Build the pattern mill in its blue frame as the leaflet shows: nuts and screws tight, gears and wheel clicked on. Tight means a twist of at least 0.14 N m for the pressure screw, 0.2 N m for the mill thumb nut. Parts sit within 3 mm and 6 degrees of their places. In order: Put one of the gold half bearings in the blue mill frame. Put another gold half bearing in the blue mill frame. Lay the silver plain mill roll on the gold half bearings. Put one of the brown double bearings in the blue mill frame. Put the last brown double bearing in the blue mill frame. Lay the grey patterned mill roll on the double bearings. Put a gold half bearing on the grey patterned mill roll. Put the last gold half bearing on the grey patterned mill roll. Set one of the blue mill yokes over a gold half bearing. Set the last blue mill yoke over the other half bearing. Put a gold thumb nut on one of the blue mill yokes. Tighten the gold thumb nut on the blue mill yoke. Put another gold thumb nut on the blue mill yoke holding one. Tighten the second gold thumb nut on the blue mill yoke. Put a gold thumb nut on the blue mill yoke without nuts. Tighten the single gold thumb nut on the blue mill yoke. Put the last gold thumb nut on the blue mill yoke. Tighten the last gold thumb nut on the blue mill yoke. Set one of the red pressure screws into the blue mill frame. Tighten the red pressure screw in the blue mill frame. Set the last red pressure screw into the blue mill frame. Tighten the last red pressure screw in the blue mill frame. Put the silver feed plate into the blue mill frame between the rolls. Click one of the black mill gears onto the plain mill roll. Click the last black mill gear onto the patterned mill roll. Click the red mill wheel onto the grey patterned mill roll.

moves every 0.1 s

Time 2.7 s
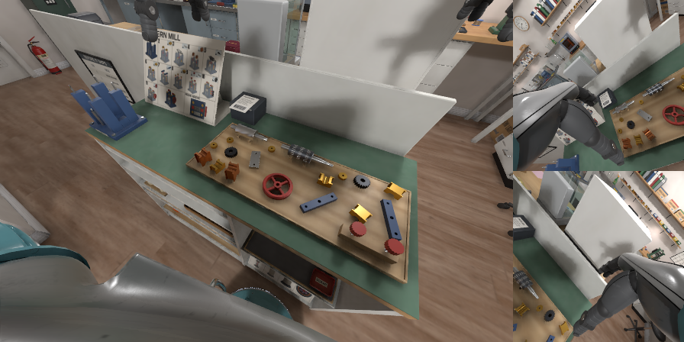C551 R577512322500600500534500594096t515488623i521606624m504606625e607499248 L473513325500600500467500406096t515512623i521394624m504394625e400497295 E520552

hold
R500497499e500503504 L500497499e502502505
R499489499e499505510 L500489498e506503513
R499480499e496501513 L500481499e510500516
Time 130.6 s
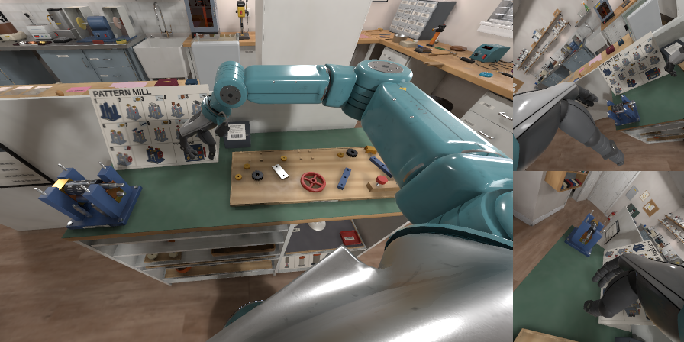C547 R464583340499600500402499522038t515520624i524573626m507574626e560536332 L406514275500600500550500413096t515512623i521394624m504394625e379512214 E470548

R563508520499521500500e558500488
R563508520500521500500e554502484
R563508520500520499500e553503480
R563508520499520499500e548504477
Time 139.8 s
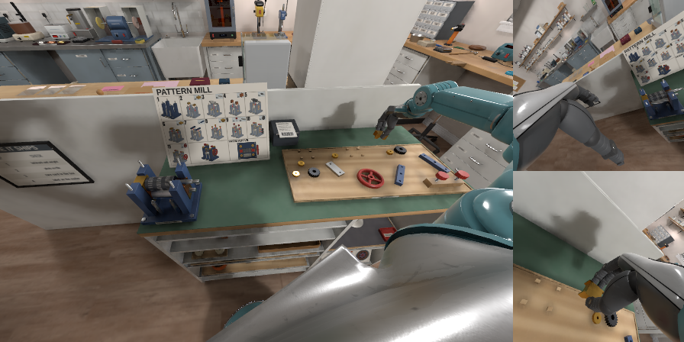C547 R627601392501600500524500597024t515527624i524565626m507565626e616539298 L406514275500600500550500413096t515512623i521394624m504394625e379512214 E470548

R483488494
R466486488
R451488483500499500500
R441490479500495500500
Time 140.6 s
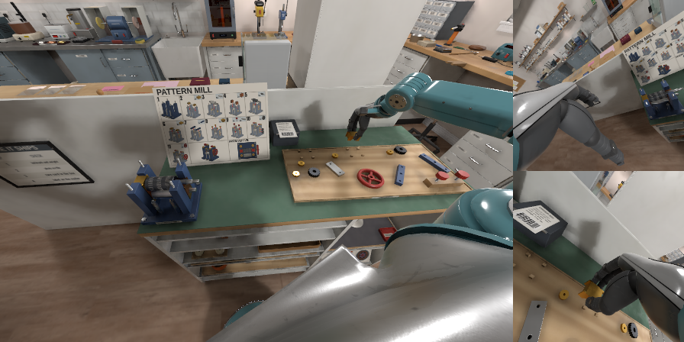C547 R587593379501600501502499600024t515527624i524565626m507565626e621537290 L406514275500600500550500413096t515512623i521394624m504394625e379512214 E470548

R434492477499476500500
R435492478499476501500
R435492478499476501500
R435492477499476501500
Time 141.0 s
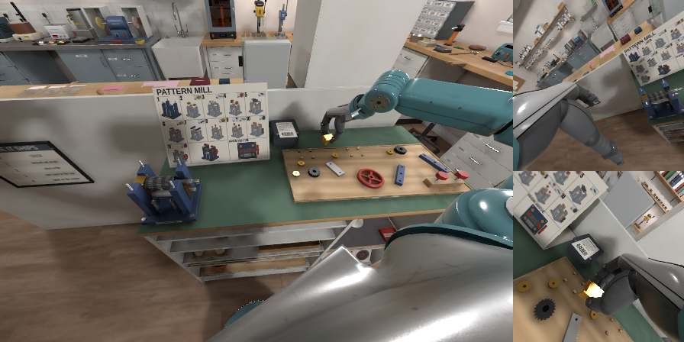C547 R560590369501600500469500595024t515527624i524565626m507565626e619537294 L406514275500600500550500413096t515512623i521394624m504394625e379512214 E470548

R435492477499477501500
R435492478499477501500
R435491478500477500500
R436491478500477500500e475502532
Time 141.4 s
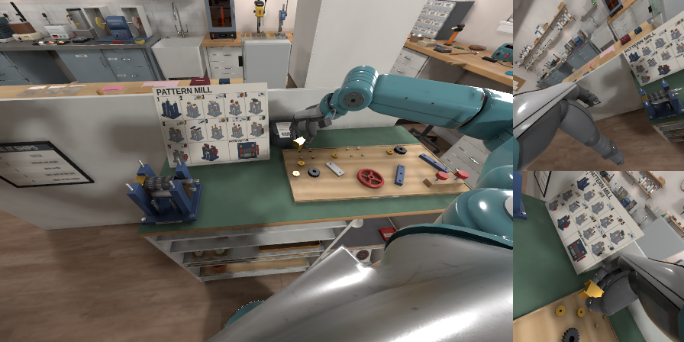C547 R533586360501600500439500579024t515527624i524565626m507565626e611539305 L406514275500600500550500413096t515512623i521394624m504394625e379512214 E470548

R436491477500477501500e469497533
R436491478500477501500e465498533
R436492478500477500500e460500533
R436492478499477500500e454500532
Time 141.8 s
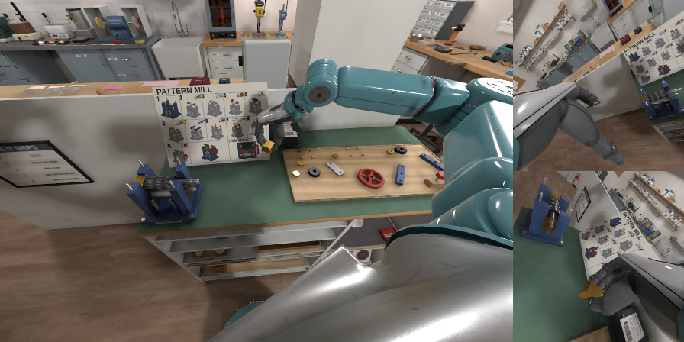C548 R506583350501600501416500555024t515527624i524565626m507565626e597538319 L406514275500600500550500413096t515512623i521394624m504394625e379512214 E470548

R435491477499477501500e450498529
R436492477500477501500e447498525
R436492478500477501500e444498521
R437492478500477501500e440499517
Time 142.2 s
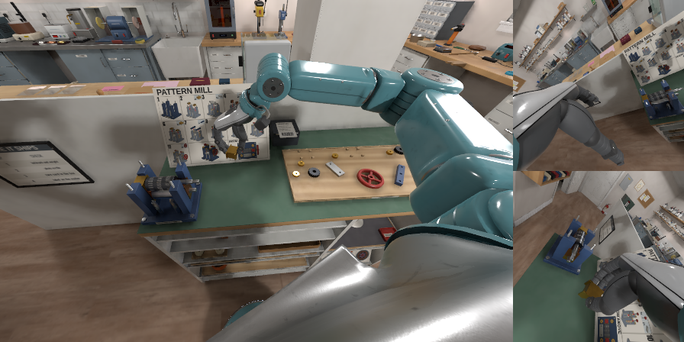C547 R479580341501600500403501524024t515527624i524565626m507565626e574538330 L406514275500600500550500413096t515512623i521394624m504394625e379512214 E470548

R439492479500478501500e440499512
R449494482500482501500e450500506
R462496487500487501500e462500502
R476499491500491501500
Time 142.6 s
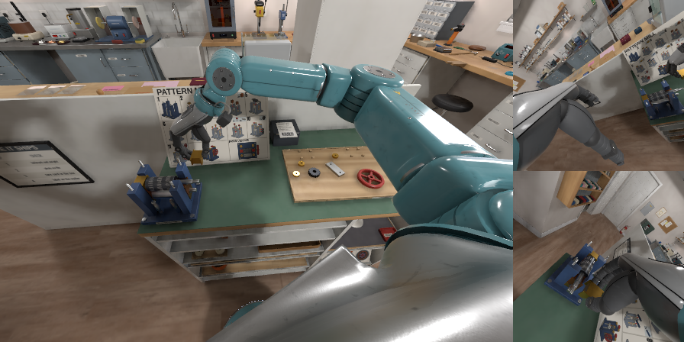C547 R457577333500600500400500497024t515527624i524565626m507565626e553538333 L406514275500600500550500413096t515512623i521394624m504394625e379512214 E470548

R483500494500494500500
R477503492
R468507489500499501500
R472514490
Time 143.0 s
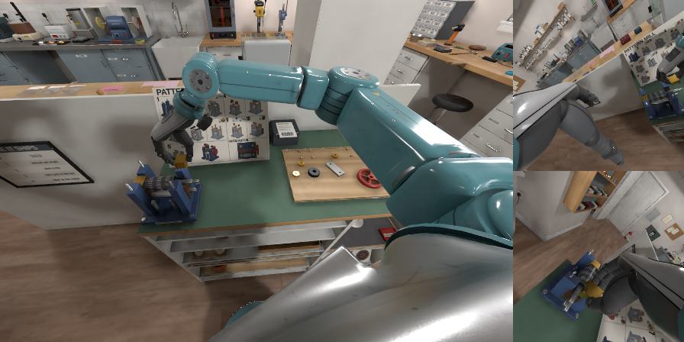C547 R447579330500600499400500491024t515527624i524565626m507565626e542539332 L406514275500600500550500413096t515512623i521394624m504394625e379512214 E470548

R483517494
R493516498
R498511499
R499505499
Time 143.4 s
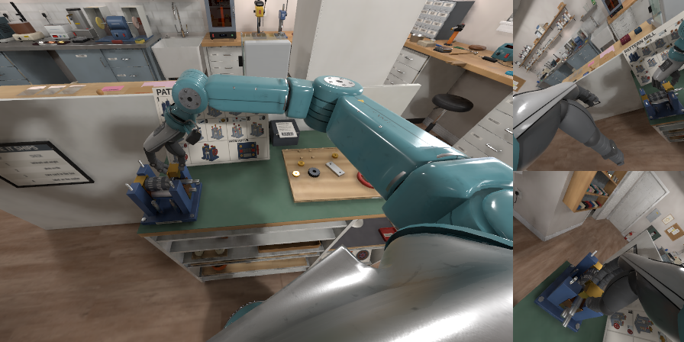C548 R442585328500600500400500491024t515527624i524565626m507565626e538542331 L406514275500600500550500413096t515512623i521394624m504394625e379512214 E470548

R500501500
hold
hold
hold
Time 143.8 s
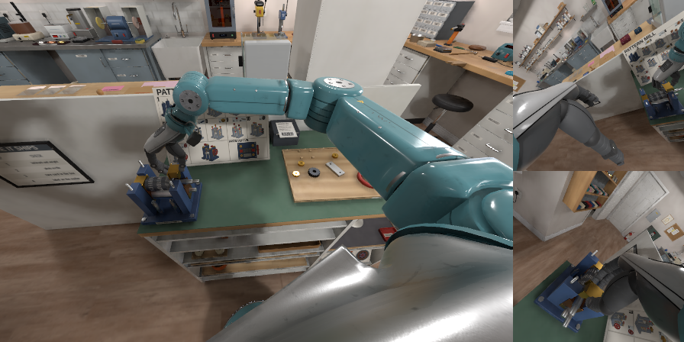C547 R442586328500600500400499492024t515527624i524565626m507565626e538542331 L406514275500600500550500413096t515512623i521394624m504394625e379512214 E470548

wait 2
R500501500501500500500
R500502499
R500504499501501500500
R500505499
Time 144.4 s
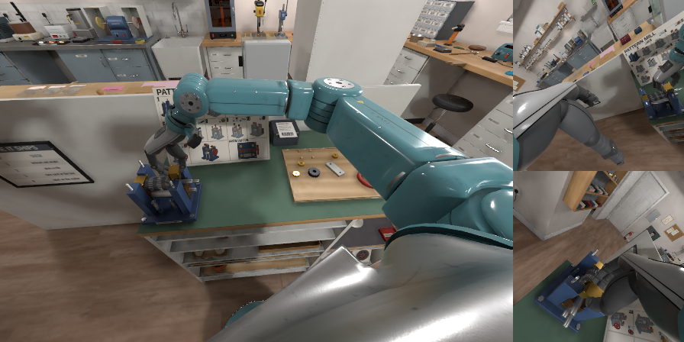C547 R442586328499600501400500492024t515527624i524565626m507565626e538542331 L406514275500600500550500413096t515512623i521394624m504394625e379512214 E470548

R500505500
R500505500
R500505500
R500504500e500498500
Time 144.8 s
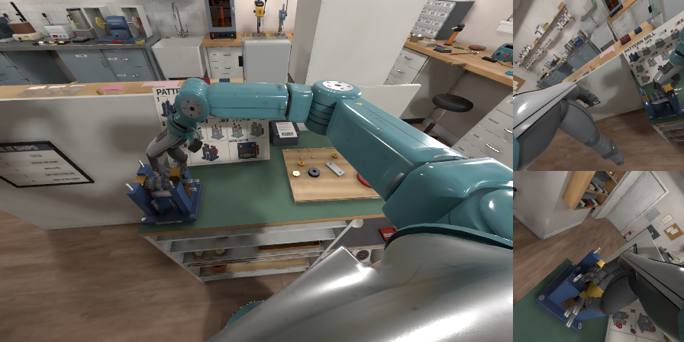C547 R442589328500600501400500492024t515527624i524565626m507565626e538544331 L406514275500600500550500413096t515512623i521394624m504394625e379512214 E470548

R500504500
R500504500
R500505500
R500505500
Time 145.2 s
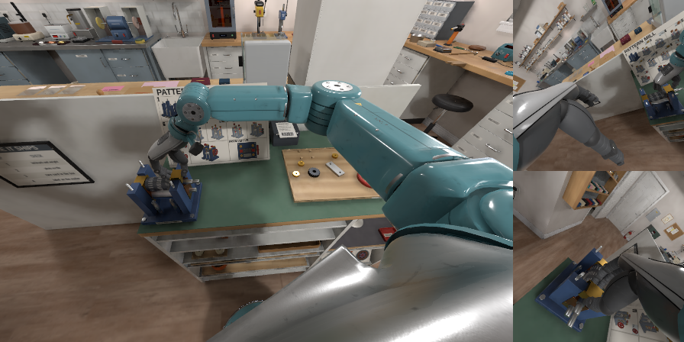C547 R442591328500600501400500492024t515527624i524565626m507565626e538544331 L406514275500600500550500413096t515512623i521394624m504394625e379512214 E470548

R500505500
R500505499
R500503500
R500500500
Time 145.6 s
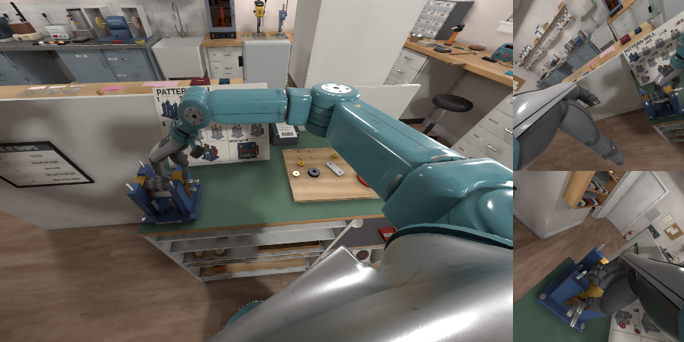C547 R442593328499600501400499492024t515527624i524565625m507565625e538545331 L406514275500600500550500413096t515512623i521394624m504394625e379512214 E470548

hold
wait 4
Rt503518495i499491498m499491497
R501500500t501508498i499496499m500496499
Rt500499500i499500500m500501500
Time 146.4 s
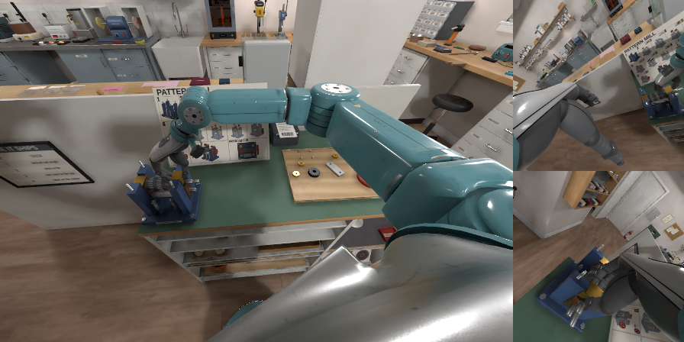C547 R442592328499600501400499492024t515526624i524565626m507566626e538545331 L406514275500600500550500413096t515512623i521394624m504394625e379512214 E470548

Ri500501500
Rt500499500i500502500m500502500
Rt500498500i500502500m500502500
Rt500496500i500504500m500504500
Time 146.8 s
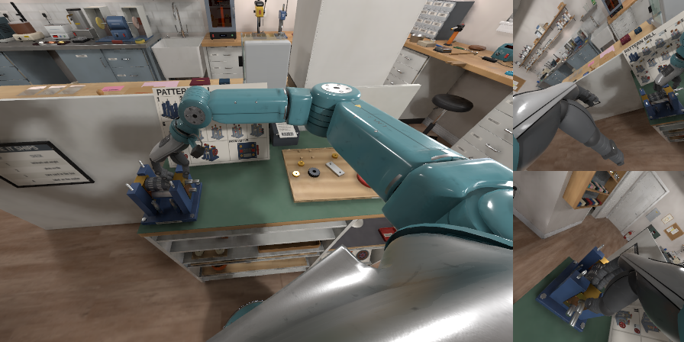C547 R442592328499600501400499492029t515524624i524568626m507568626e538545331 L406514275500600500550500413096t515512623i521394624m504394625e379512214 E470548

Ri500506500m500506500
Rt500498500i500506499m500506499
hold
Ri500501500m500501500
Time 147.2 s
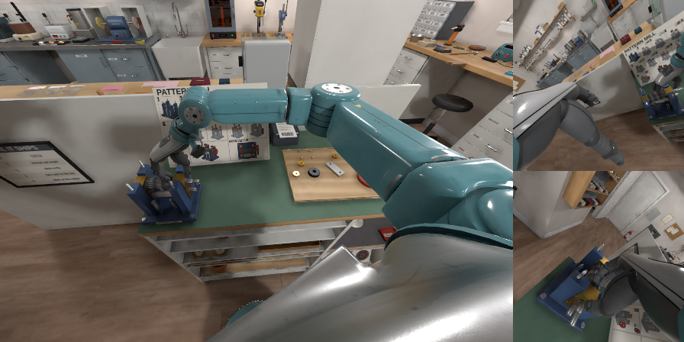C547 R442593328500600501400500492038t515521624i524574625m507574625e539545331 L406514275500600500550500413096t515512623i521394624m504394625e379512214 E470548

Ri500499500m500499500
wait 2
R500490500t500502500i500498500m500497500
R502479500t501505499m500498500
R514468502t500501500
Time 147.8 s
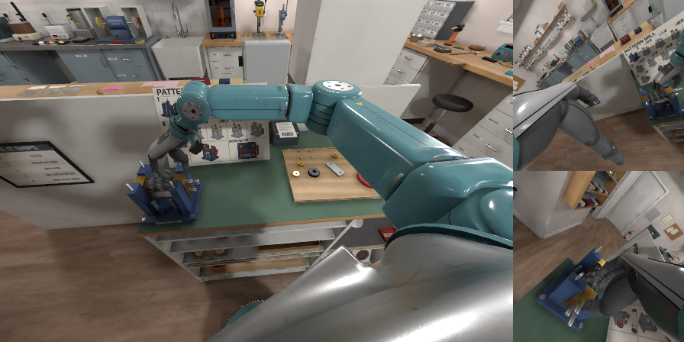C547 R443588328499600501400500492034t515523624i524572625m507571625e539543332 L406514275500600500550500413096t515512623i521394624m504394625e379512214 E470548

R530467504500501499500t500504500i500499500m500499500
R544478508500509499500t501509498i499496499m499496499
R551493510500519500500t500499500i500499500m500500501
R552502511500526500500m500501501e553494498
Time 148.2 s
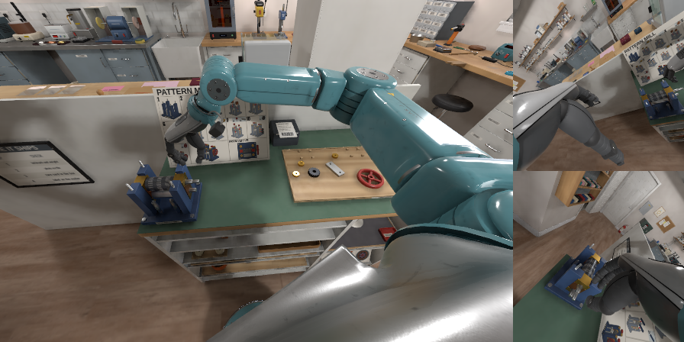C547 R459579331500600502400500506026t516529623i523569625m506569625e555538333 L406514275500600500550500413096t515512623i521394624m504394625e379512214 E470548

R550504512500530500500i500502501e548494494
R548505513500532499500e543497492
R548505514499533499500e539499490
R548506514499533500500
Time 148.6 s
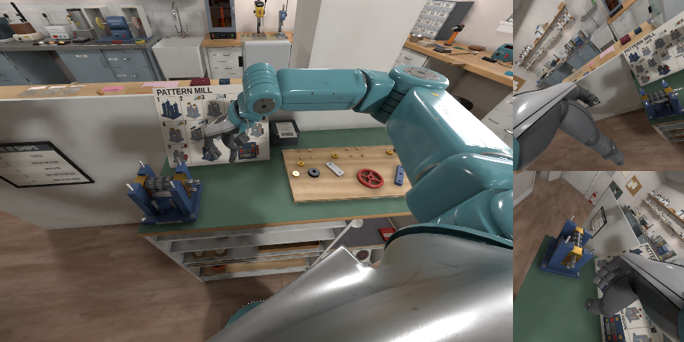C547 R480582336500600501413500549033t515523624i523571626m507571626e574537330 L406515275500600500550500413096t515512623i521394624m504394625e379512214 E470548

R548506515500532500500
R548506513500532499500
R548506512500532499500
R549506511500533499500
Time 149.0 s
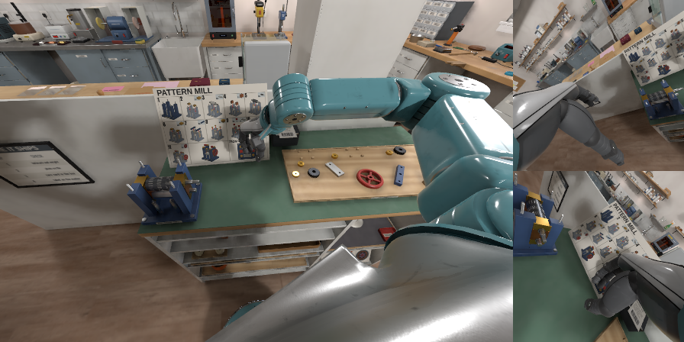C547 R500584342501600501444499583033t515523624i523571626m507571626e587539324 L406515275500600500550500413096t515512623i521394624m504394625e379513214 E470548

R549506510499533499500
R549506508499532500500
R549506507500532500500
R550505508500533499500
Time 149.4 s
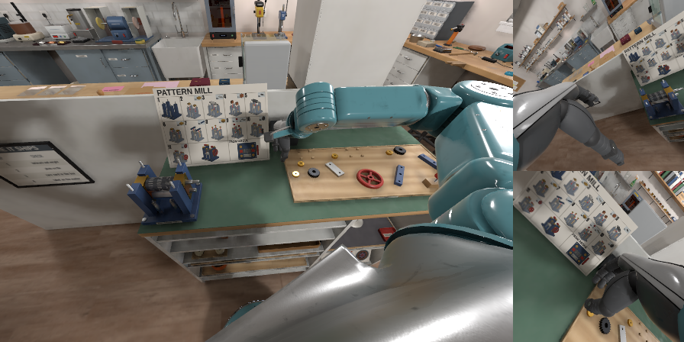C547 R521587346500600500488500599033t515523624i523571626m507571626e598540318 L406515275500600500550500413096t515512623i521394624m504394625e379512214 E470548

R550506508500533499500
R550506507499532499500
R550506507499532499500
R549506507500532499500
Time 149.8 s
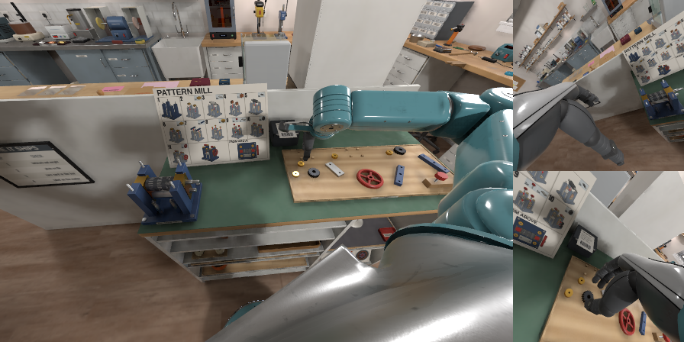C547 R542589349500600499535500594033t515523624i523571626m507571626e605540311 L406515275500600500550500413096t515512623i521394624m504394625e379512214 E470548

R549506507500533499500
R549506507500533499500
R550506508500532499500
R550506507500532499500
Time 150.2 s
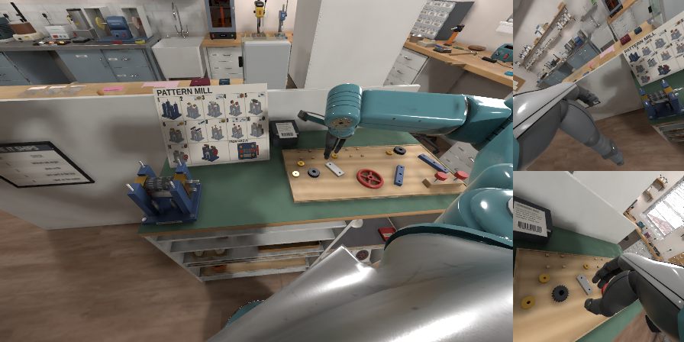C547 R563592352501600499574500567033t515523624i523571626m507571626e611540306 L406515275500600500550500413096t515512623i521394624m504394625e379512214 E470548

R550506507500532500500
R549506507500532500500
R550506507500532499500
R550505507500532499500
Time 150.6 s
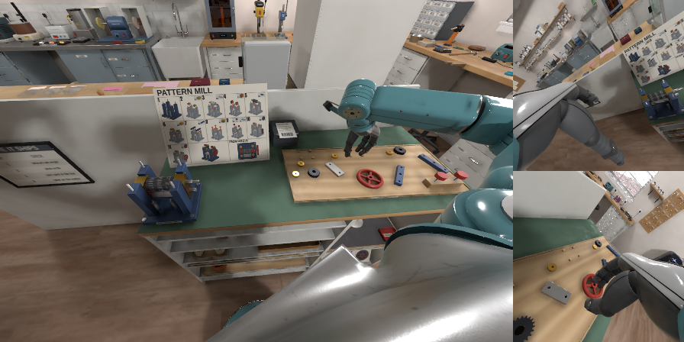C547 R584594355500600499596500527033t515523624i523571626m507571626e614539301 L406515275500600500550500413096t515512623i521394624m504394625e379512214 E470548

R550505506500532500500
R550506504500532500500
R550506503500532499500
R547505502500531499500
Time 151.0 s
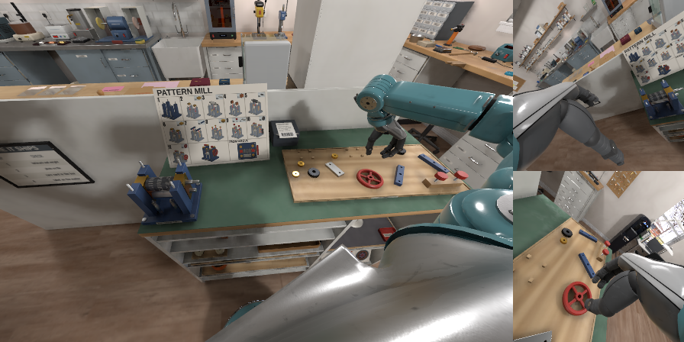C547 R605597357499600498598501480033t515523624i523571626m507571626e615539300 L406515275500600500550500413096t515512623i521394624m504394625e379512214 E470548

R543505501500528499500
R533504500500521499500
R523502500501514499500
R514501500501509499500
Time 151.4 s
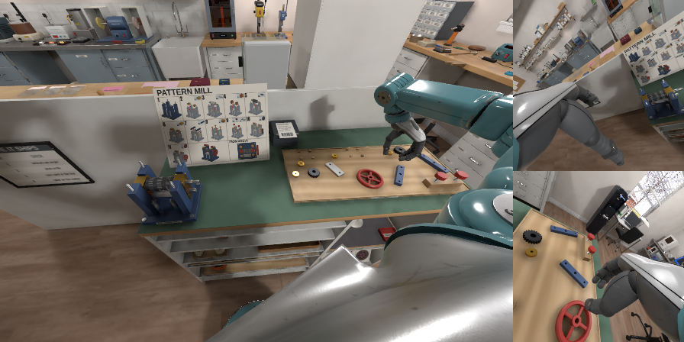C547 R619598357499600499586500449033t515523624i523571626m507571626e614539301 L406515275500600500550500413096t515512623i521394624m504394625e379512213 E470548

R511501500500506500500
R518503500500503500500
R529507500
R538518499
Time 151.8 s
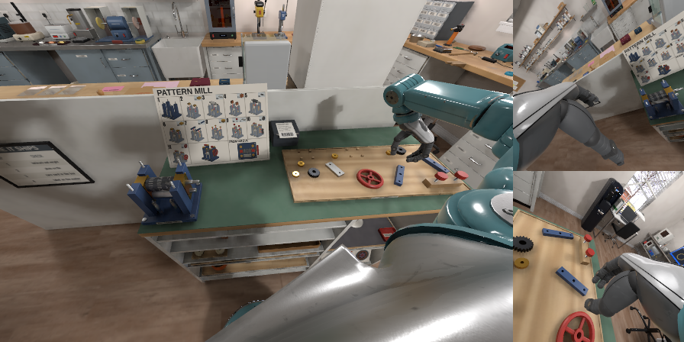C547 R627600357499600499583500444033t515523624i523571626m507571626e615539300 L406515275500600500550500413096t515512623i521394624m504394625e379512214 E470548

R540528499500500500500
R529529499
R514525500
R504518500
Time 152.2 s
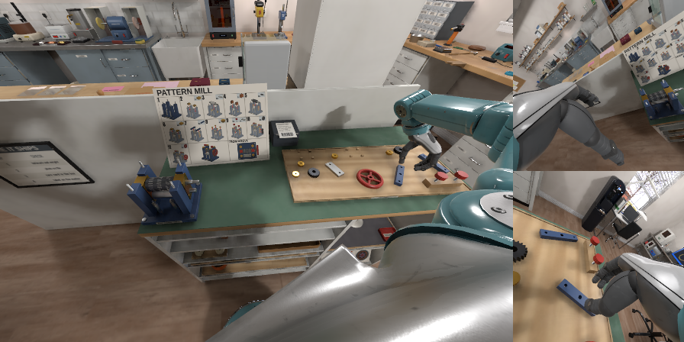C547 R639611356499600499583500444033t515523624i523571626m507571626e613541302 L406515275500600500550500413096t515512623i521394624m504394625e379512213 E470548

R501512500
R501506500
hold
hold
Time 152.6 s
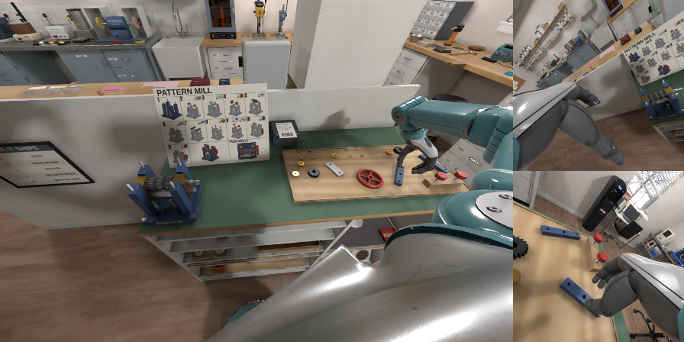C547 R640614356499600499583500444033t515523624i523571626m507571626e613542302 L406515275500600500550500413096t515512623i521394624m504394625e379512214 E470548

R499500500
hold
hold
hold
R500510500i500499500
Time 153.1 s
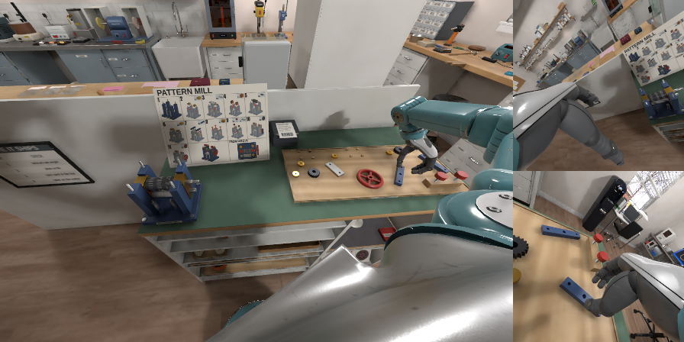C547 R640614356499600499583500444033t515523624i523571626m507571626e613542302 L406515275500600500550500413096t515512623i521394624m504394625e379512214 E470548

R499519500501500499500
R499521500
R500517500
R500512500
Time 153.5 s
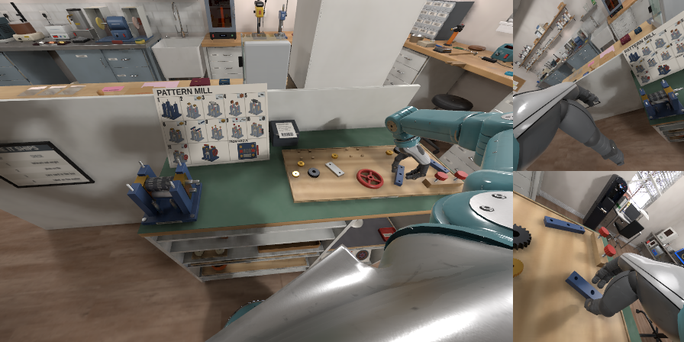C547 R639622357500600500583500444033t515523624i523570626m507571626e611544304 L406515275500600500550500413096t515512623i521394624m504394625e379512214 E470548

R500509500
hold
hold
R499500500
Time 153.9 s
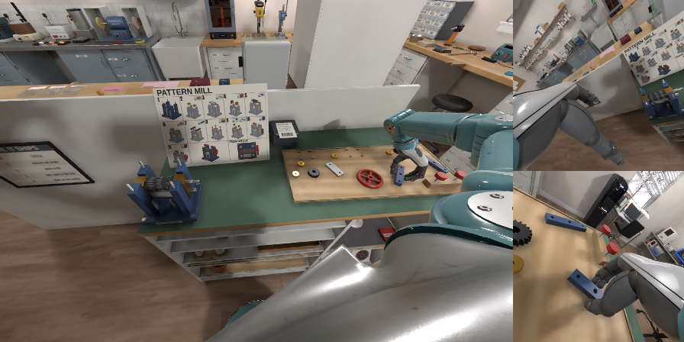C547 R639624356500600500583500444033t515523624i523570626m507571626e611545305 L406515275500600500550500413096t515512623i521394624m504394625e379512214 E470548

hold
R500500500
Rt500504500i500495500m500494500
hold
Rt500504501i500494500m500494500
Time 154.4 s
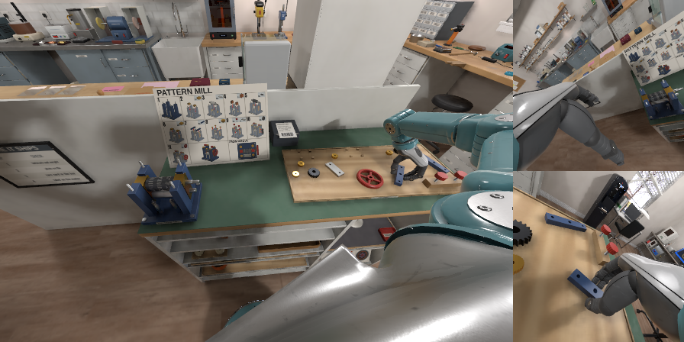C547 R639624356500600500583500444026t515526624i523567626m507566626e611545305 L406515275500600500550500413096t515512623i521394624m504394625e379512214 E470548

Rt500504501i500494500m500494500
Rt500504500i500494500m500494500
Rt500507499i500500499m500500499
Rt500507498i500497499m500497498
Rt501515496i499493498m499493497
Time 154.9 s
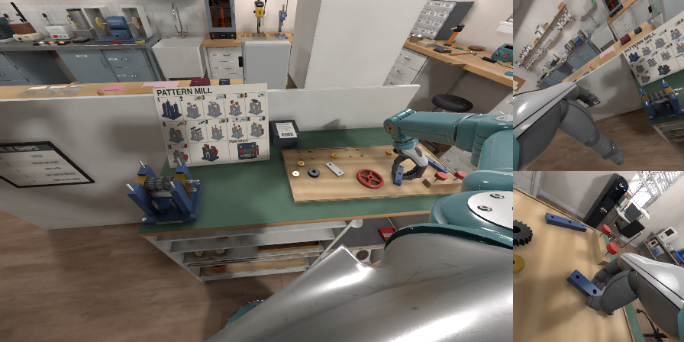C547 R639624357500600500583500444019t515529625i524562625m507562625e611545305 L406515275500600500550500413096t515512623i521394624m504394625e379512214 E470548

Rt502522492i498488496m499488495
Rt502525491i498487496m499488495
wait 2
R500490500
R499477500
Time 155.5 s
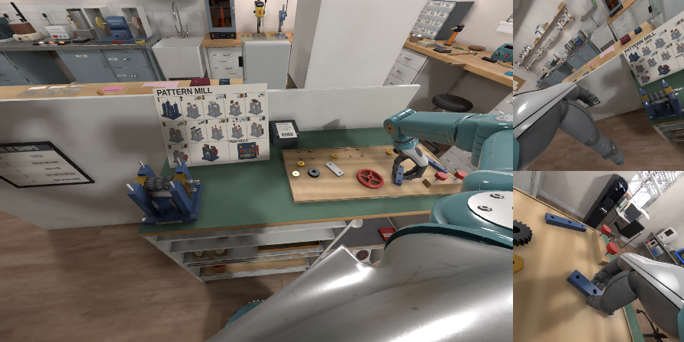C548 R639623356500600500583500444017t515530624i524561626m506561625e611545305 L406515275500600500550500413096t515512623i521394624m504394625e379512213 E470548

R496460499
R489449498
R473451496500498500500
R456461494500494500500
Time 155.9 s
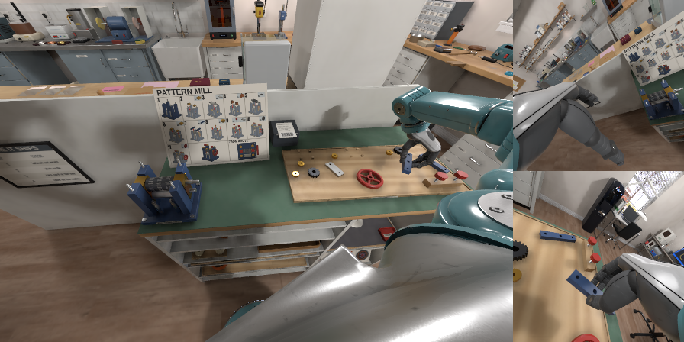C547 R634605356500600500584500445017t515530624i524561626m506561625e615539299 L406515275500600500550500413096t515512623i521394624m504394625e379512214 E470548

R446476493500483500500
R443487493500474500500
R442493492499469500500
R441493492499467501500
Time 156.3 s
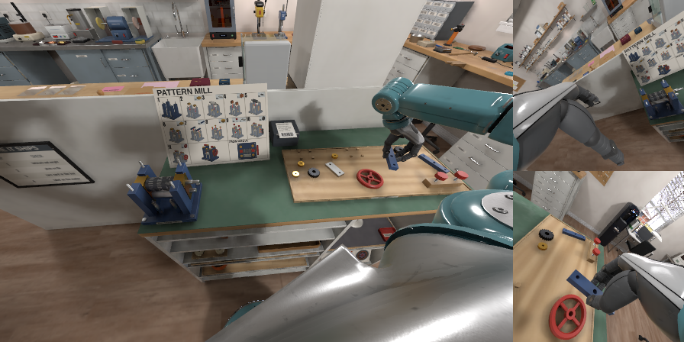C547 R611597353501600501597499475017t515530624i524561626m506561625e618537295 L406515275500600500550500413096t515512623i521394624m504394625e379512214 E470548

R441494492499467501500
R441494492499467501500
R441494492499467501500
R442493492499467501500
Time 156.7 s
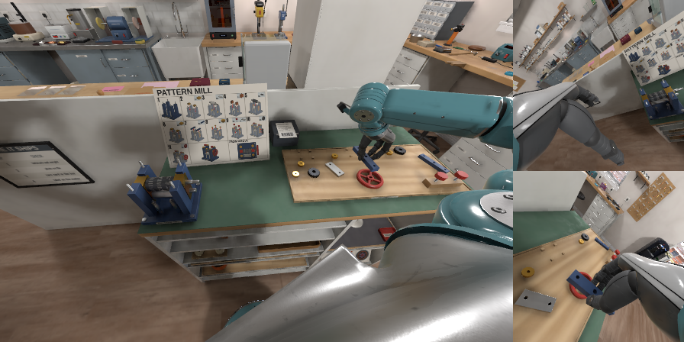C547 R587594349501600500597499523017t515530624i524561626m506561625e617537297 L406515275500600500550500413096t515512623i521394624m504394625e379512214 E470548

R442493492500468501500
R442493492500468501500
R442493492499467500500
R442493492499467500500e482506523
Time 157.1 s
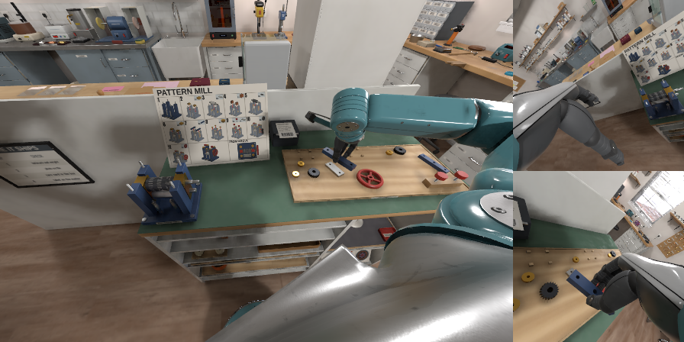C547 R562591346501600500576499565017t515530624i524561626m506561625e611541305 L406515275500600500550500413096t515512623i521394624m504394625e379512214 E470548

R442493492500468501500
R443492493500468501500
R443493492499468501500
R443493492500468501500
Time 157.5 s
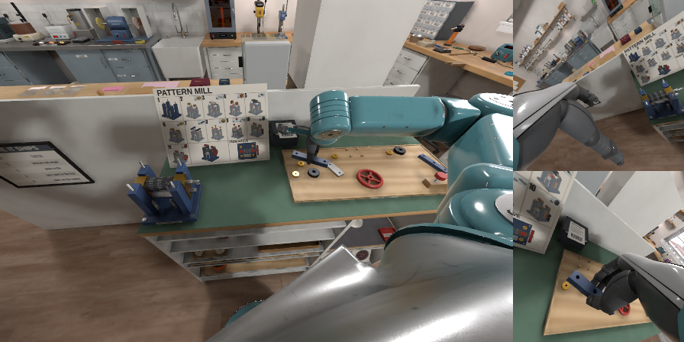C547 R538589343500600500539500592017t515530624i524561626m506561625e601543315 L406515275500600500550500413096t515512623i521394624m504394625e379512214 E470548

R443493492500467501500
R443493492500467500500e471501520
R443492492500468500500
R443492492500468501500
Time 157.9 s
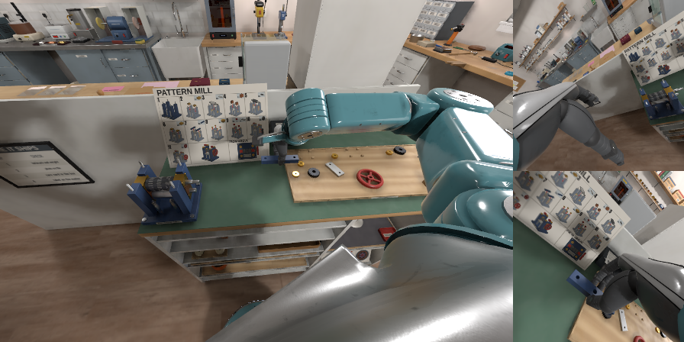C547 R514586339501600500492500600017t515530624i524561626m506561625e589544323 L406515275500600500550500413096t515512623i521394624m504394625e379512214 E470548

R442492492499468501500
R443493493500468501500
R443493493500467501500e467498511
R443492493500467501500e467497510
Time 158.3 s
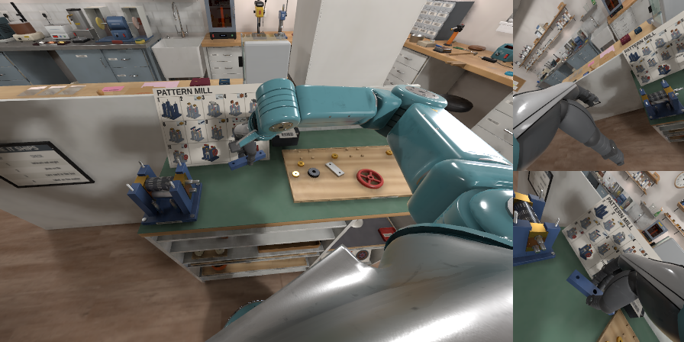C548 R490583336500600500448500585017t515530624i524561626m506561625e575545329 L406515275500600500550500413096t515512623i521394624m504394625e379512214 E470548

R443493492500468501500t503524492i498487495e464498509
R443494493500468501500
R442495493499467501500
R442495493499467501500
